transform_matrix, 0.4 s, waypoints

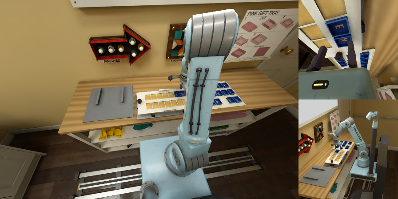R 464 -115 99, 0 -1 -100, 100 0 0, 57. Base. Camera 13 175 614, 59 -8 -80, -13 -99 0
matrix: 0.002 1.000 0.005 0.464 1.000 -0.002 -0.014 -0.115 -0.014 0.005 -1.000 0.099; gripper: 0.057
base: 0.000 0.000 0.000

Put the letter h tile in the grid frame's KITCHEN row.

matrix: 0.002 1.000 0.006 0.409 1.000 -0.002 -0.006 -0.251 -0.006 0.006 -1.000 0.092
